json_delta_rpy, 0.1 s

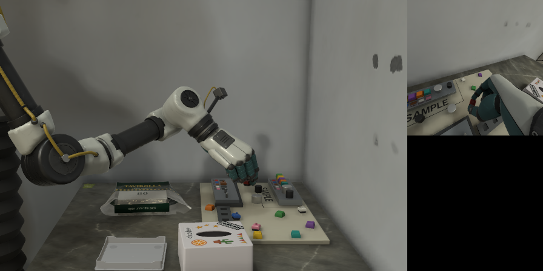R 525 -444 82, 46 -1 -89, -3 -100 0, 5, tips 15 32 125, 16 59 126, 7 44 71, -10 40 63, -22 40 57. Camera -384 -1154 411, 72 67 -19, 68 -73 1

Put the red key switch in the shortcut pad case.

{"arm": {"position": {"x": 10.2, "y": 17.0, "z": 0.2}, "rotation": {"roll": 0.0, "pitch": -0.3, "yaw": 4.1}, "grip": 0.00}}
